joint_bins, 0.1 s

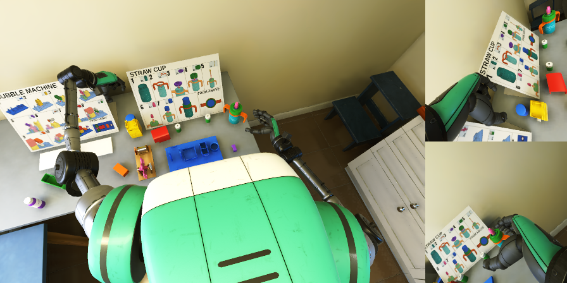R joints 11 42 -38 97 38 -1 84, 518 -101 984, 32 92 -24, 94 -33 -1, 81, tips 15 -1 124, 21 95 125, 4 95 125, -13 95 122, -27 93 108. L joints 48 49 -19 53 74 -74 -50, 567 484 1040, 0 1 -100, -86 51 1, 37, tips 15 -11 125, 15 -82 125, 7 -44 74, -10 -40 66, -21 -40 60. Torso joints 396. Base. Camera -17 25 1849, 44 4 -90, 9 -100 0

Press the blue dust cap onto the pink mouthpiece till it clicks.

127 129 133 134 128 123 128 217 128 128 128 128 128 128 128 128 128 128 128 128 128 128 128 127 127 132 129 126 127 128 98 128 128 128 128 128 128 128 128 128 128 128 128 128 128 128 121 128 128 128
